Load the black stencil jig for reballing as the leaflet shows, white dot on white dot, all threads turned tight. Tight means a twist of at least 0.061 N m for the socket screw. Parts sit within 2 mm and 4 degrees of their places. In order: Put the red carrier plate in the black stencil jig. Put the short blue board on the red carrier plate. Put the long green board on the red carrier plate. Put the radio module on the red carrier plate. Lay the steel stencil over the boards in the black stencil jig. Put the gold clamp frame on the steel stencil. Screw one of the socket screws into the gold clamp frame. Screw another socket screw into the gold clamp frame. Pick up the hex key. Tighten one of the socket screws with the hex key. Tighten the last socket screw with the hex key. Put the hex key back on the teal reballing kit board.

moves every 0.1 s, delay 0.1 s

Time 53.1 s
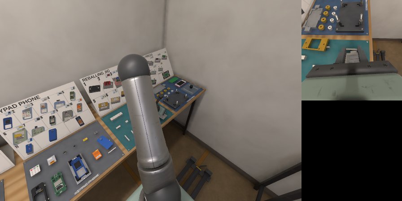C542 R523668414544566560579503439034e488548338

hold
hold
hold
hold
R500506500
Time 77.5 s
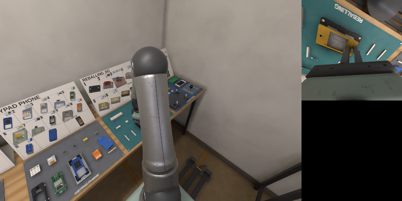C542 R481669383500600500495500400013e500539330

R500500500500446500500
R500500500500445500500
R500500500500445500500
R500500500499445500500
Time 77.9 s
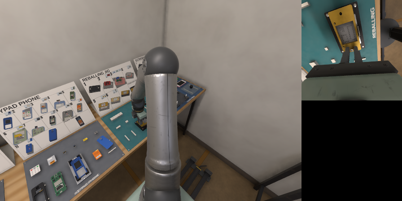C542 R481669383500600500572500430013e508540331

R500501500499445500500
R500500500500446501500
R500500500500449501500
R500500500500469500500
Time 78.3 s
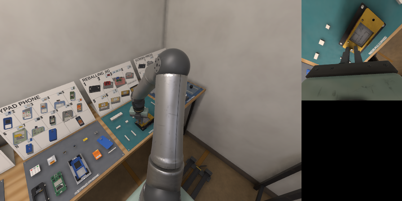C542 R481669383500600500600500505013e516542334

R500500500500490500500
hold
hold
R499500500500524500487
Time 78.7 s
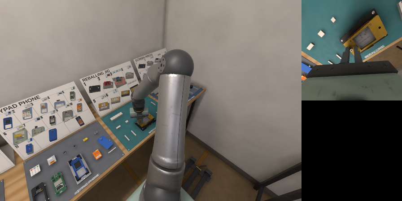C542 R481669383500600500599500514013e517543334

R499500500500548500500
R500500500500555500500
R500500500500555500500
R500500500500555500500
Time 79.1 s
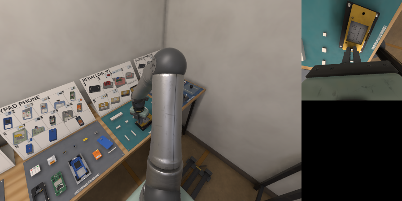C542 R481669383500600500580500440007e510541332

R500500500500555499500
R500500500500555499500
R500500500500555500500
R500500500500555500500
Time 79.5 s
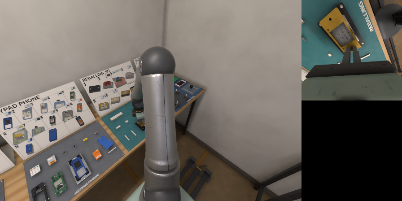C542 R481669382500600500507500400007e502539330

R500500500500554500500
R500500501500555500500
R500500501500555500500
R500500501500555500500
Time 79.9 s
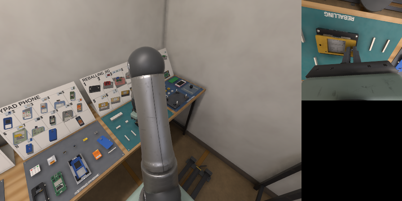C542 R481669383500600500430500429007e494539328

R500500501500555500500
R500500501500555500500
R500500501500555500500
R500500501500554500500
